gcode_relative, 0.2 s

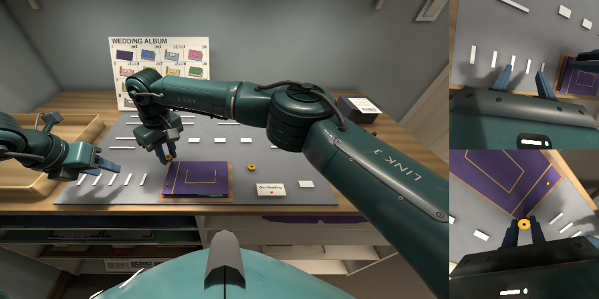R 462 164 66, -1 1 -100, -80 60 1, 24. L 402 311 80, 42 -18 -89, 0 -98 20, 50. Base. Head 0 44. Camera 111 0 433, 72 0 -69, 0 -100 0

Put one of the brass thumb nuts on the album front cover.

T1 G91 G1 X-5.1 Y-7.5 Z-4.2 A0.0 B0.0 C0.0 S17.9
